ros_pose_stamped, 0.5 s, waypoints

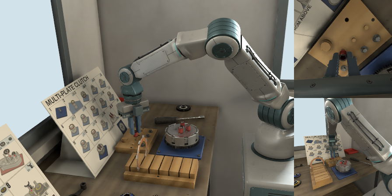R 573 90 887, 0 -1 -100, -69 -73 1, 16. Base. Camera 230 1056 1402, 27 -90 -35, -96 -26 -6
pose: {position: {x: 0.5728, y: 0.0901, z: 0.8866}, orientation: {x: 0.930, y: -0.369, z: 0.000, w: 0.003}}
gripper: {position: 0.0160}
base: {forward: 0.0000, left: 0.0000, turn_left: 0.000}

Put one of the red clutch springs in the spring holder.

pose: {position: {x: 0.5731, y: 0.0900, z: 0.8791}, orientation: {x: 0.930, y: -0.369, z: 0.000, w: 0.004}}
gripper: {position: 0.0102}
base: {forward: -0.0001, left: 0.0000, turn_left: 0.000}
